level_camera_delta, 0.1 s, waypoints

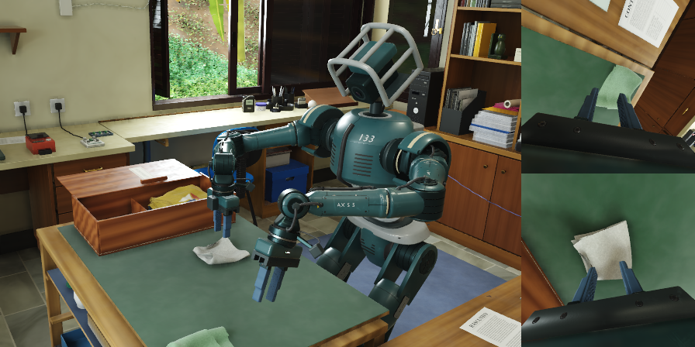R -94 665 1418, -2 100 0, 57 1 -82, 41. L 29 612 982, -26 93 -27, -65 -38 -66, 35. Base. Camera 764, 1 32 95, 100 -3 0

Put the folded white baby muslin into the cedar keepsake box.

R508500488494500496500 L500500500 B500500500
